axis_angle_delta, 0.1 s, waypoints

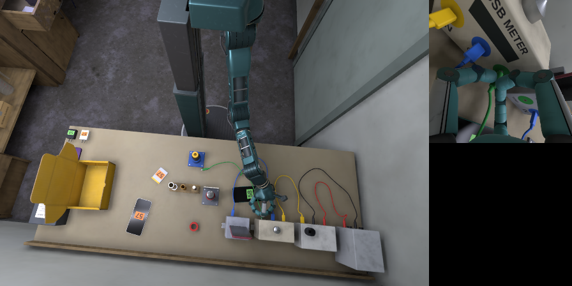R 286 -596 49, 5 -87 -49, -91 -24 34, 4, tips 0 -15 138, 1 1 129, -13 7 138. Base. Camera 55 -591 1072, -2 30 -95, 99 11 1

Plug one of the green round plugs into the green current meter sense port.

position: 0.0 0.2 -0.4; rotation: -0.92 0.38 0.09 5.0; gripper: 2.0; thumb: 0.0 -0.5 0.0; index: 1.2 0.7 0.5; middle: -0.4 0.3 0.0
base: 0.0 0.0 0.0
